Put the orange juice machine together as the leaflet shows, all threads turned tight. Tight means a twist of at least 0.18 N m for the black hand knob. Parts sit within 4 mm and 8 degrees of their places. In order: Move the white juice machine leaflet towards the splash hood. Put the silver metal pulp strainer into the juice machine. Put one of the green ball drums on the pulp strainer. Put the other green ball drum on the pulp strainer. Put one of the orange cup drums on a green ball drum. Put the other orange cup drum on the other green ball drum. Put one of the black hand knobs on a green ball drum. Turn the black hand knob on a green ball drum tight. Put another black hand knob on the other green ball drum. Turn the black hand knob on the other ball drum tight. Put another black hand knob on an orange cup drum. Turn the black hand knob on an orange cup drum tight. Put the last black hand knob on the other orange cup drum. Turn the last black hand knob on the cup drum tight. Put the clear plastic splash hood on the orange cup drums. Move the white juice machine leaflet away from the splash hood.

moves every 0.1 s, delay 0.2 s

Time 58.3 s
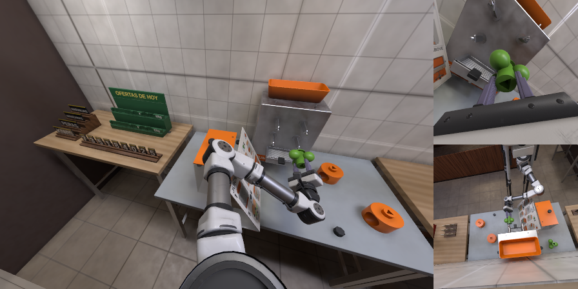C541 R593620361528500596559421482039e500584335

hold
hold
hold
R500499501
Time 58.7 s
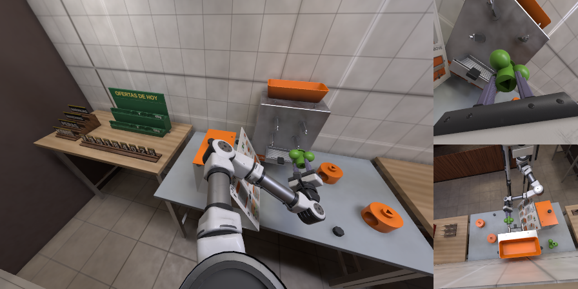C541 R593620361528500596559421482039e500584335

R501499506500499501500
R502499512500499503500
R503499513
R503498512501500502500
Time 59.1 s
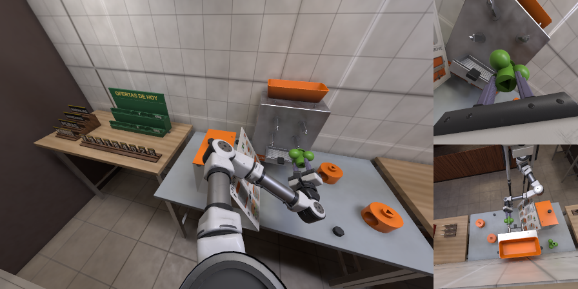C541 R593620363527500596560422483039e499584335

R502499510
R503499510
R503500510
R503499510
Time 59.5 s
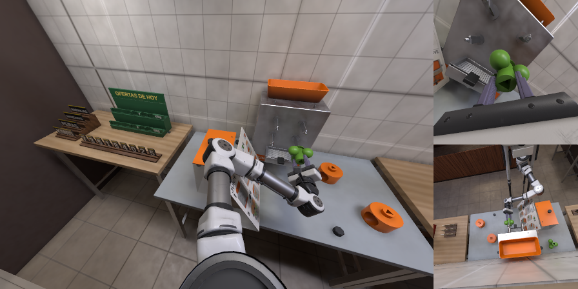C541 R594620367527501596562424483039e499582335

R502500510
R502499510
R503499510
R502499510
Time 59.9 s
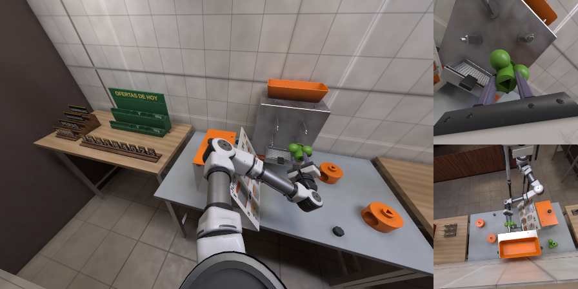C541 R596620372527501596562424483039e499582335

hold
R500500502
hold
hold
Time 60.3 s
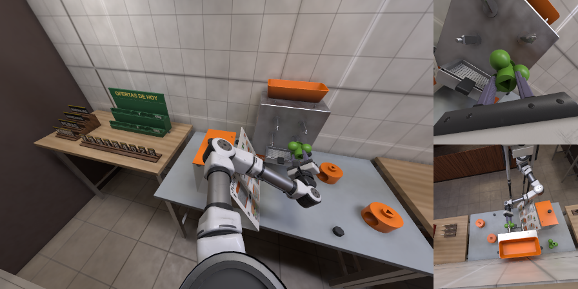C541 R596620375528501596562424483039e499582335

R500500502
R502500510
R505500518
R506499522
R506499522
R505499522
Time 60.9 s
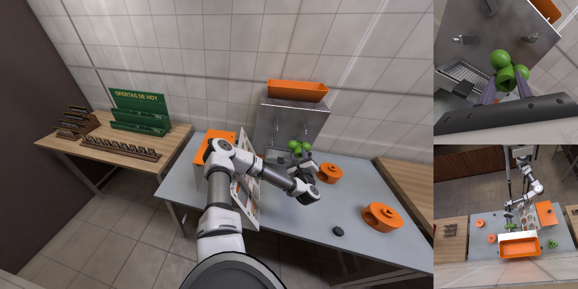C541 R597620379528500596562424482039e500582335

R505500520
R503500515
R502500509
R501500507
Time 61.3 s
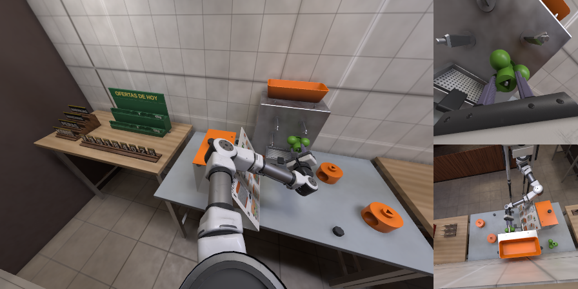C541 R600620387528501596563424483039e501583335

R500499506
R500499506
hold
hold
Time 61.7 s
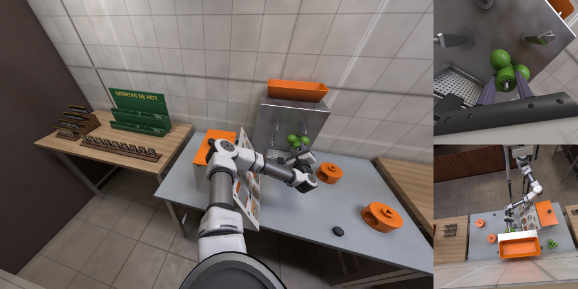C541 R601620390527501596563424483039e502583336

R500499504500500500529
R499499503
hold
hold
hold
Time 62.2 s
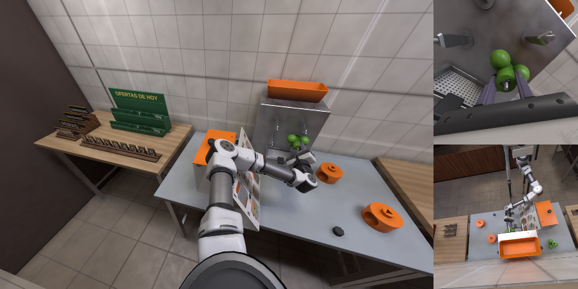C541 R600620390527501596563424483053e502583335

hold
hold
hold
hold
hold
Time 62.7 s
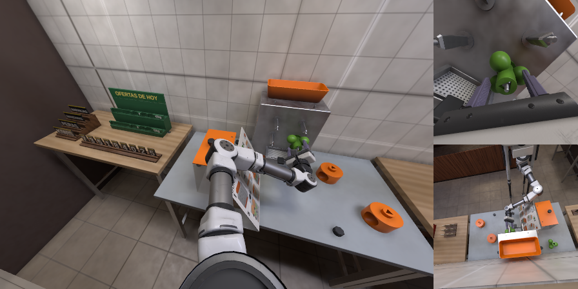C541 R600620390527501596563424483068e502583335

R500501499
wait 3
R498500492
R495500483
R490499473
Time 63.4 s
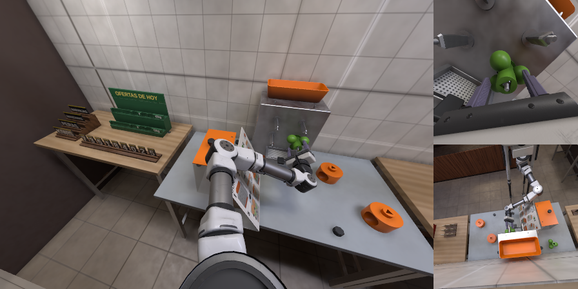C541 R600620390527501596563424483068e501583335

R485496468499499500503e489496500
R474487472497499499500e478488499
R463477481494499499500e463479498
R455471491489498499500
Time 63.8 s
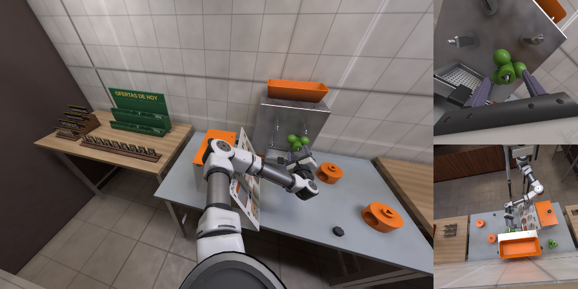C541 R596619378527502596563424484068e496581335

R453471497485498499500
R453468502483497499500
R452470503481496499500e446469479
R452471504481496499500
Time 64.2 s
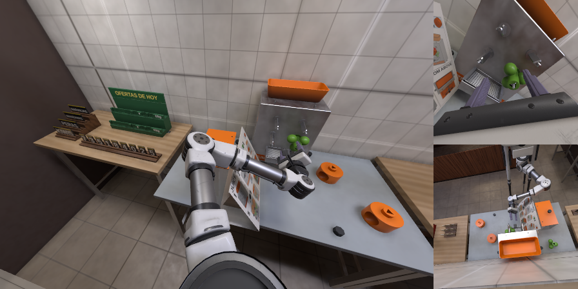C541 R580608375525515596562421496071e480573333

R452473507481496499500
R452475512482495499500
R453477515483495499500
R462483515485496499500
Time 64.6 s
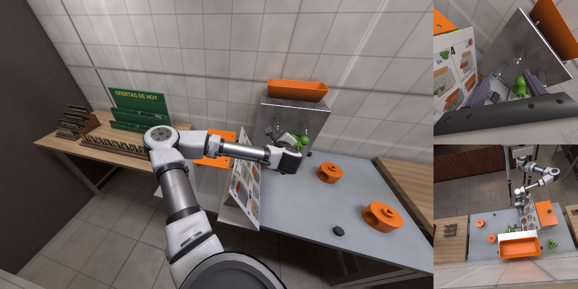C541 R558595378520542588560423523071e454560320

R473489514489497499500
R486496509494498500500e494493494
hold
hold
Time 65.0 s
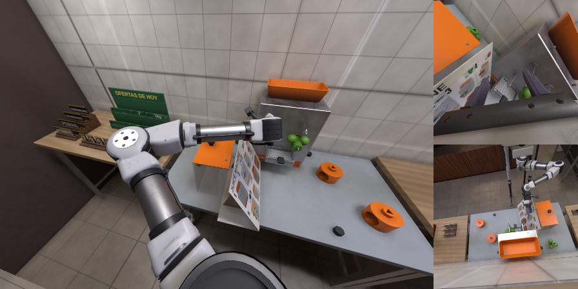C541 R543588383516558580557428540071e447556314

hold
hold
hold
B503502500
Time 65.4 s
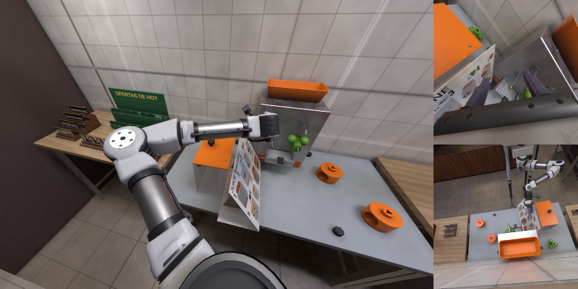C541 R543589384515558580557429541071e447556314

B510507500
B522515500
B533523500
B543530500
B549535500
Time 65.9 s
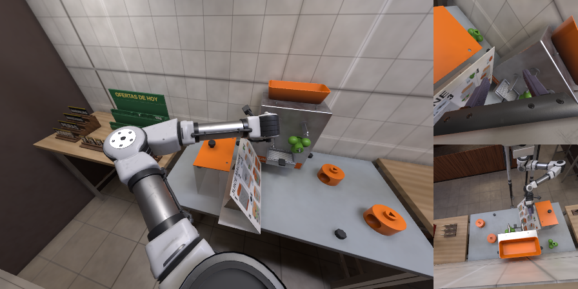C540 R543589384515558580557429541071e446556314

B552537500
B552537500
B549535500
B543531500
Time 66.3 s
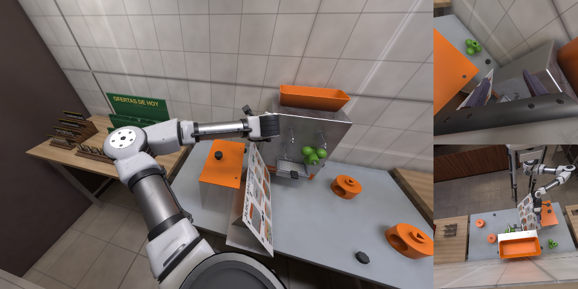C541 R543589384515558580557429541071e446556317

B535525500
B525517500
B513509500
hold
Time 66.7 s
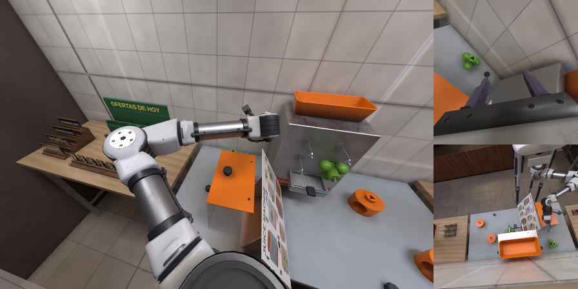C541 R543589384515559580557429541071e447556314

hold
hold
hold
hold
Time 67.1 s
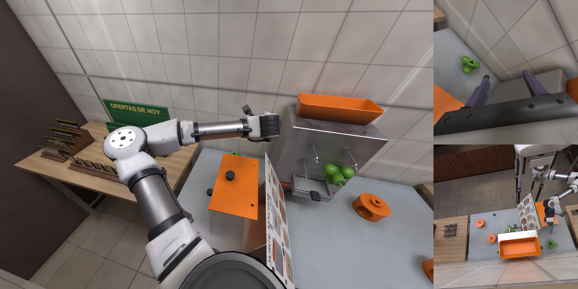C541 R543589384515558580557429541071e447556314

hold
R499501501
R496508506498498498500
R492518513494496496500
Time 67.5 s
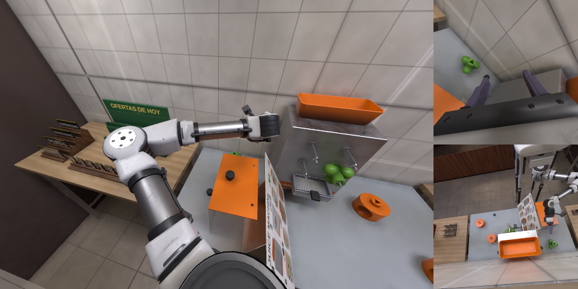C541 R543589384515558580557429541071e447556314

R489530522489492493500
R487538529485488491500
R486544530483485490500
R486545529482483490500e512522512
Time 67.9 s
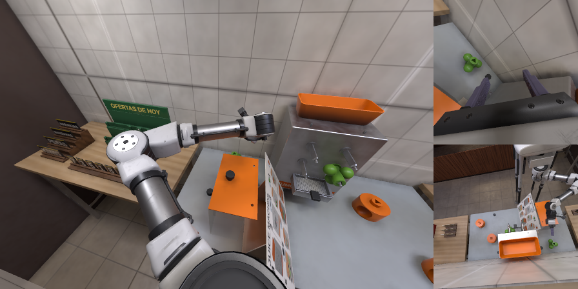C541 R540596389514564576551430550071e447561315

R486547526482482491500
R486547524483482492500
R486549521483481493500
R485550519483480494500
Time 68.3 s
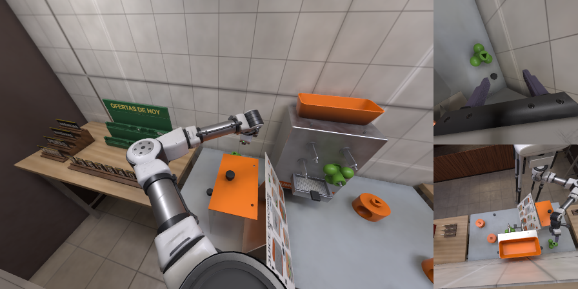C541 R534617402507581558523442578071e453574321

R485550517484481495500e521522511
R485549514486482496500e520521509
R488540510490487497500e515518506
R492530506494491499500e511514504
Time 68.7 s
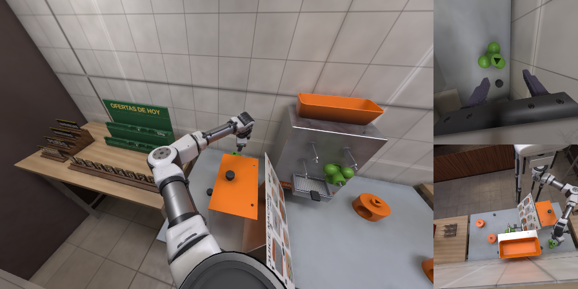C541 R527639409502593538495462593071e462584326

R496515503e505505502
R498505501
hold
hold
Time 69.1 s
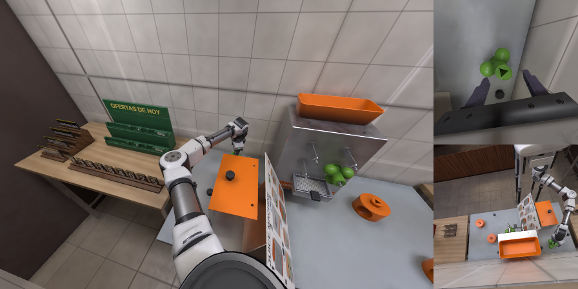C541 R525649411499595530484470594071e465588327

R501503502496500500500
R501506502492500499500
R502510502487500499500
R501513502484500500500
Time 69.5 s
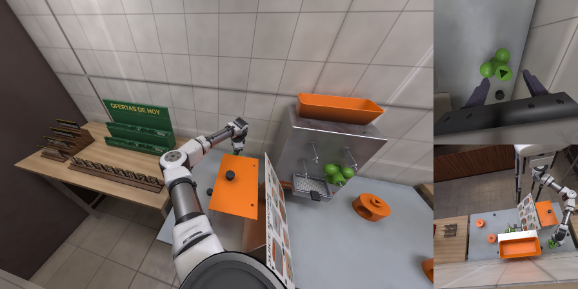C541 R524649412499596529484471595071e465588327

R503516502483500500500
R503517502485500499500
R502518501491500499500
R500518500497500500460
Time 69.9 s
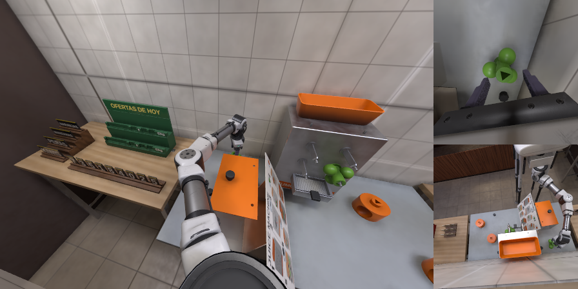C541 R525655413500600508484492598071e478589331

R499514500500500501460
R500507501501500500460
hold
R500500500500500500500
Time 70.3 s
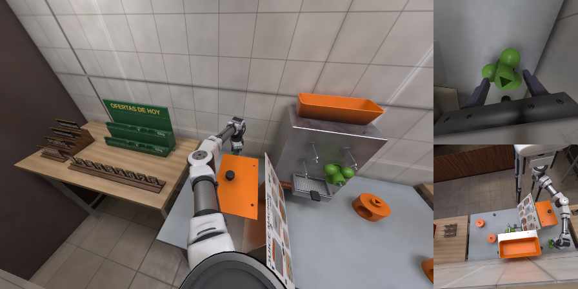C541 R525662413500600500484500599071e485593333

R500500500500500500468
R500500500
hold
hold
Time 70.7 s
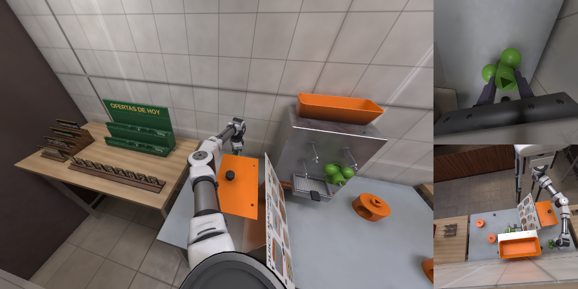C541 R525662413501600500484500599039e485593333

R500488499
R502475498501502500500e491486500
R504459494506509499500e474479497
R507450486510516498500e459477491
R508446481514521498500
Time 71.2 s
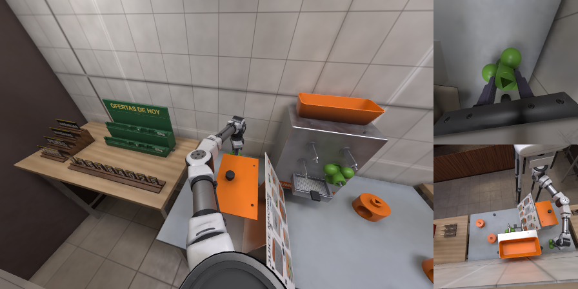C541 R526658412501600501485499599039e483591332

R510446479515523499500
R510446478516524501500
R511447477516524502500e469478485
R510447477517523503500e471475484
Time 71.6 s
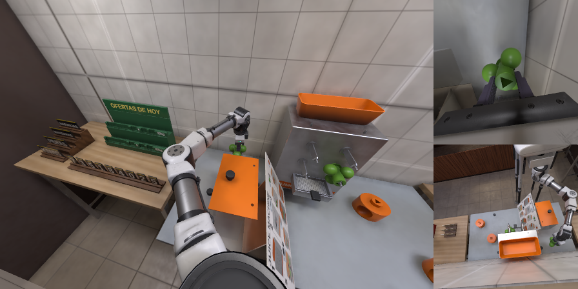C541 R530634405506598521516479596039e463580326

R511448476517523504500e476475485
R511448475517522505500e479476485
R512449474517522506500e483476486
R512449473518521508500e485475486
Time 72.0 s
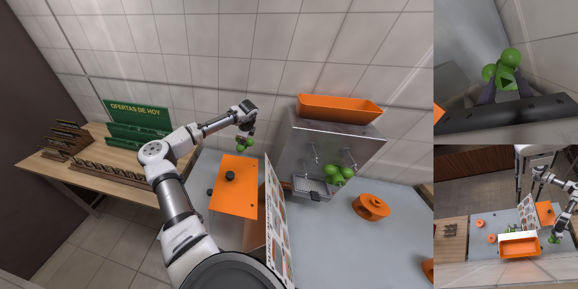C541 R534612395512590541547459578039e452570320

R513451471519520509500e488474486
R514453469519519510500e490473486
R515456468519518510500e492473486
R513466471516515509500
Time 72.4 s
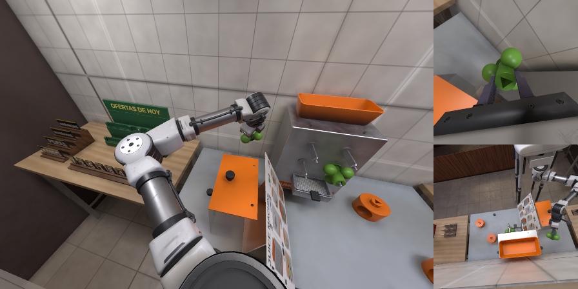C541 R539591384517579559572449548039e447559314

R510478476511511507500
R505490487506505504500
R502496496
R500500500500500500500
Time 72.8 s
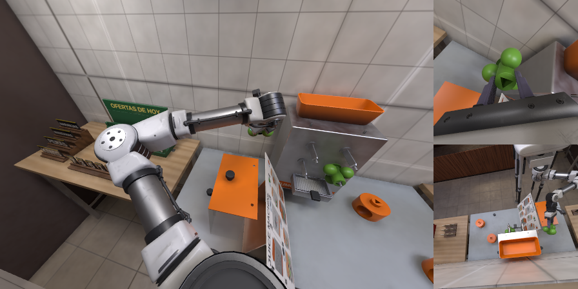C541 R544579373521568571584451522039e445552311

hold
hold
B499500500
B491500500
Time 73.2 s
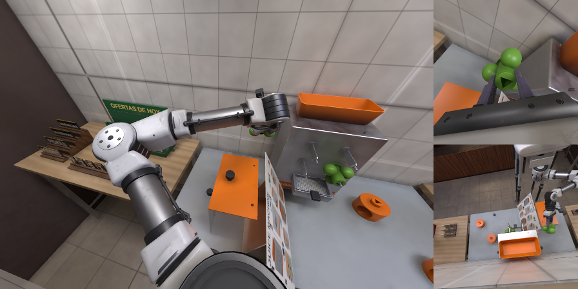C541 R544579372520568571585452522039e445552311

R500499500501500500500 B478500500
B463501500
B450501500
B442501500
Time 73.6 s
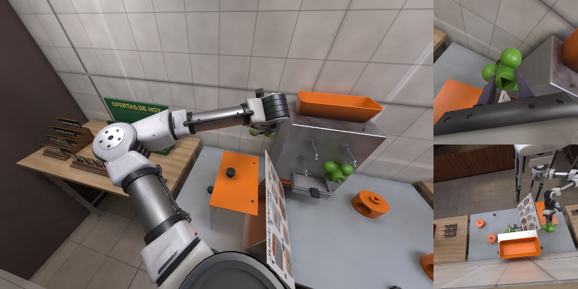C541 R544579372520567571585452522039e445552310

B439501500
B441501500
B448501499
B460501499
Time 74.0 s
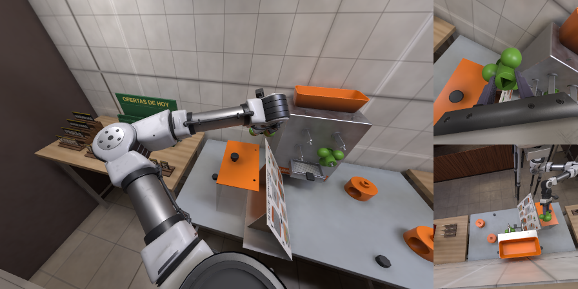C541 R544579373520567571585452521039e445552311

B475501500
B490500500
hold
hold
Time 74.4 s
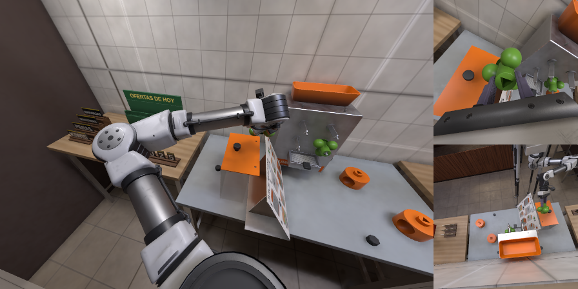C540 R544578373520567571585451521039e445552311

hold
hold
hold
hold
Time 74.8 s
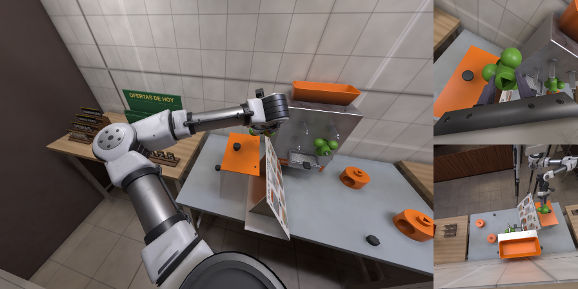C541 R544579373520567571585452521039e445552311

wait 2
R507497492504503503500
R516495484508506506500
R528497476514510510500
R536502474517512512500e525491515
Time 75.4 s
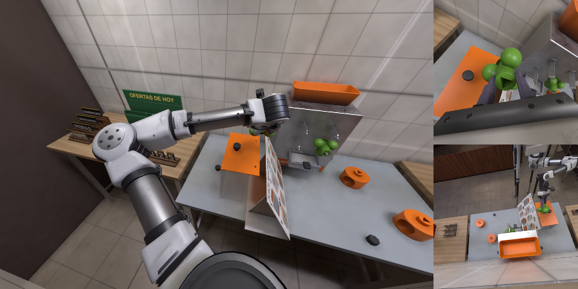C541 R545578372520566572586452520039e446551311

R541512476519513514500e533499523
R542521482519512515500e541499526
R540528488519511515500e546506527
R537532492519509515500e548513527
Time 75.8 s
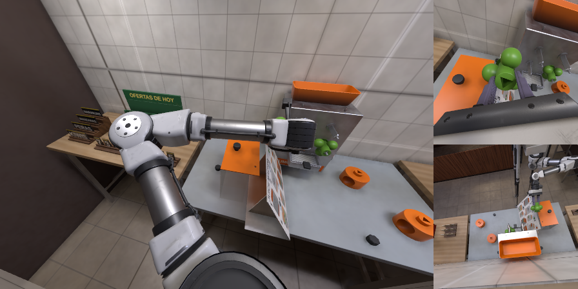C541 R559579362523552582594466496039e455548317

R535536496519508516500e551512524
R533538499520507517500
R531538502520506517500
R530539503520505517500
